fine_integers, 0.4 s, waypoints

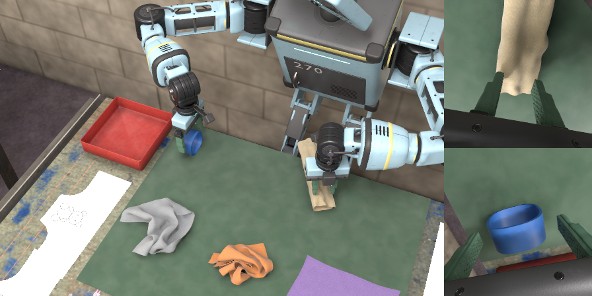R 452 -298 917, -1 0 -100, 100 -1 -1, 100. L 469 134 910, -1 1 -100, -47 88 1, 38. Base. Camera 1405 322 2158, -58 -31 -75, -44 90 -3
45219,-29845,91709,-22273,-22042,61,10030,46920,13427,90976,7549,-30390,-183,3825,0,0,0

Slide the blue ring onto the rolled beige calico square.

45232,-29857,89482,-22279,-22045,43,10030,48881,14312,90599,8089,-30235,-185,1206,-5,-10,0
